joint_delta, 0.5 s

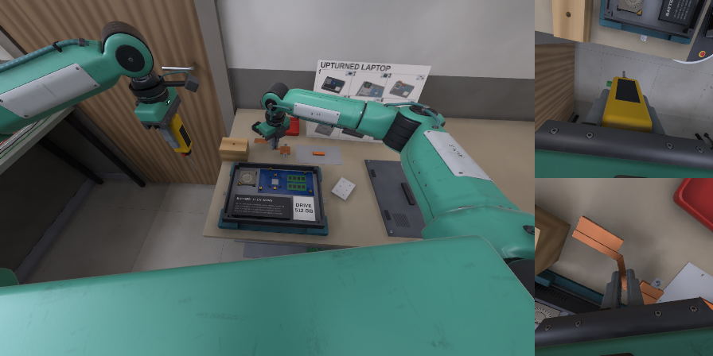R joints 78 25 -86 85 -101 87 -151, 642 -87 45, 0 1 -100, 51 -86 -1, 9. L joints 93 47 -80 113 97 -99 -33, 524 201 226, 0 -2 -100, -99 16 0, 42. Torso joints 600. Base. Camera 128 -7 571, 56 -6 -83, -10 -99 0

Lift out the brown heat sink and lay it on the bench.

R476495485480477469486515 L501500501500501499500490 B500500500
